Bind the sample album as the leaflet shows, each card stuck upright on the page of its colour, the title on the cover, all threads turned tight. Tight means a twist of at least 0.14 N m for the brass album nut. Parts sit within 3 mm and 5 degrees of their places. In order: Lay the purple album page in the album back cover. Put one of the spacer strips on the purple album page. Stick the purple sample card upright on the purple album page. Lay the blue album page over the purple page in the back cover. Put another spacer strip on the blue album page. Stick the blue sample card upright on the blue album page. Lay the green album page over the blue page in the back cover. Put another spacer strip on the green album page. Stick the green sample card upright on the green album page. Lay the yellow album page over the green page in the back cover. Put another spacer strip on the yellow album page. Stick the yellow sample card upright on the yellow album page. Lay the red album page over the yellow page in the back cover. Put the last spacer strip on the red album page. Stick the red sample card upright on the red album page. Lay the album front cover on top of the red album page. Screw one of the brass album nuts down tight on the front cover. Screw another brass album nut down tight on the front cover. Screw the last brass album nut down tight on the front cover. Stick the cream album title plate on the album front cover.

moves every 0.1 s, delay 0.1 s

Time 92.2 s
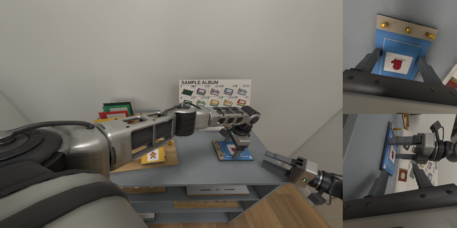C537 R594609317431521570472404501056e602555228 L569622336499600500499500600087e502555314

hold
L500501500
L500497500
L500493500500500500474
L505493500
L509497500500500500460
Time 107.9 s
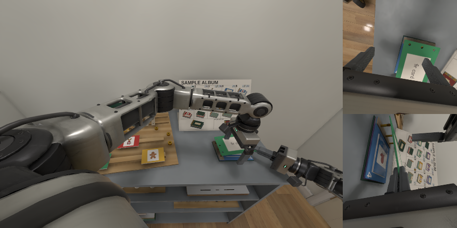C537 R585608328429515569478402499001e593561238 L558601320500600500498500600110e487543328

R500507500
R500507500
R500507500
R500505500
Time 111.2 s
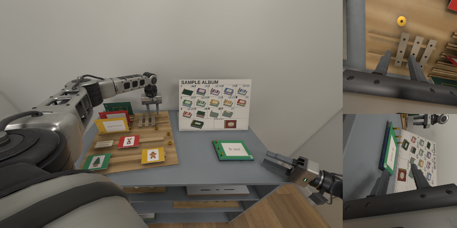C537 R594608316430519569474404499050e602556229 L467606389500600499401500486040e426541331

R499500499
hold
R500500500
hold
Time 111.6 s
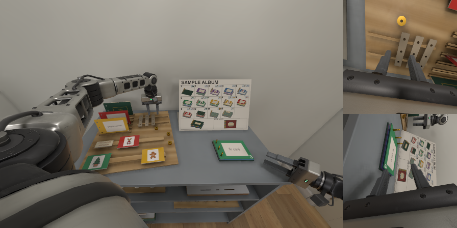C537 R594608316430519569474404499050e602556228 L467606389500600500401500486040e426541331

hold
L500502500
L500505499
L500511499
L500516500
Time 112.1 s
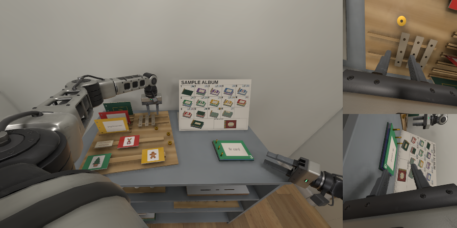C537 R594608316430519569474404499050e602556229 L467608389500600500401500486040e426542331

L500520500501500500500e502503500
L501522500
L501519499
L500515499
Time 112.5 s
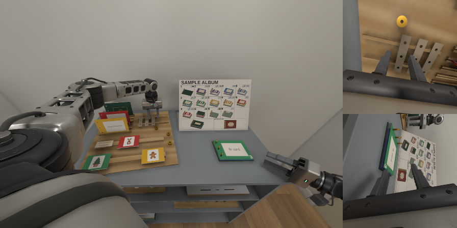C537 R594609316430519569474404499050e602556229 L468617389500600500401500486040e428545331

L499509500
L500506501
L500503500
hold
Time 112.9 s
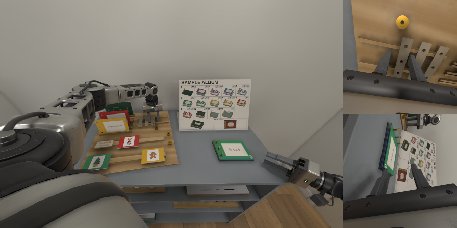C537 R594609316430519569474404499050e602556229 L467620389500600500401500486040e428546331

hold
L500500500500500500479
hold
hold
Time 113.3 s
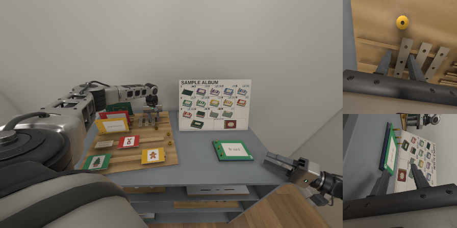C537 R594609316430519569474404499050e602556229 L467620389500600501401500486021e428546331

L500500500500500500496
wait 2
L500493500
L501485499
L505477496
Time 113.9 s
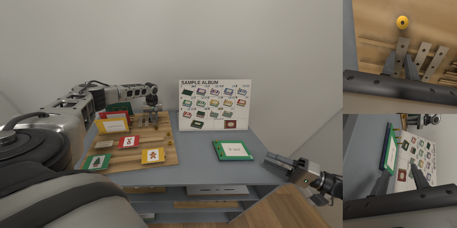C537 R594609316430519569474404499050e602556229 L468616389500600501401500486022e427545331

L513473491500501500500
L527476481
L540483472500502500500
L547488467499502500500e510495504
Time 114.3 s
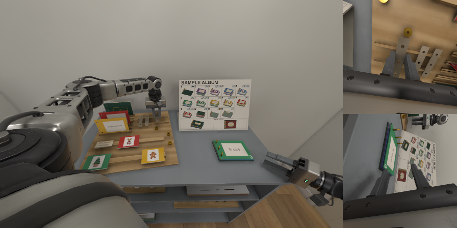C537 R594609316430519569474404499050e602556229 L481607380500600501401500489022e427542331

L548489466499502500500
L549489466499502500500
L549491466500503500500
L549495466500503500500
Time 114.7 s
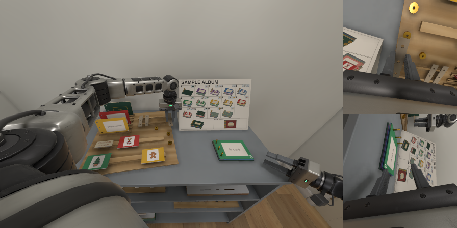C537 R594608316430519569474404499050e602556229 L501603365500600501400500492022e435541334

L548499465
L548503465499502499500e535503505
L548507466500503499500
L549510466500503500500
